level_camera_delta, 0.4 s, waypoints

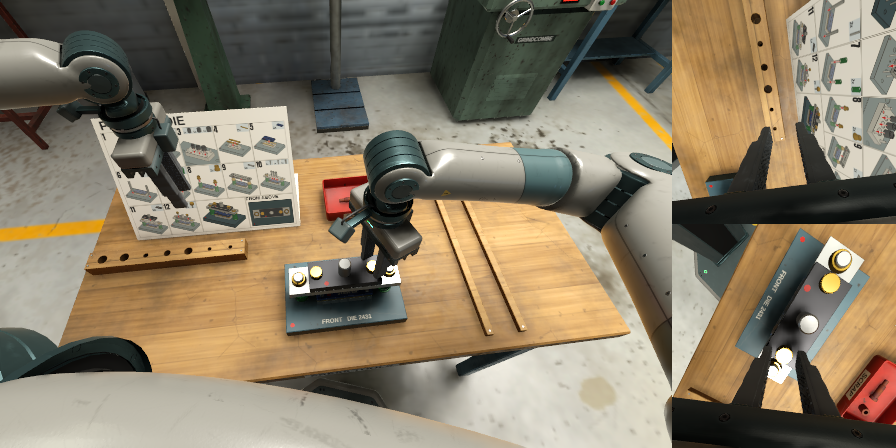R 73 534 268, 0 100 0, -49 0 87, 33. L -312 479 394, 0 100 0, -12 0 99, 34. Base. Head 12 56. Camera 687, 0 83 56, 100 0 0

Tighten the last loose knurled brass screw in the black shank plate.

R537429499500500500539 L499500500500500500500 B500500500
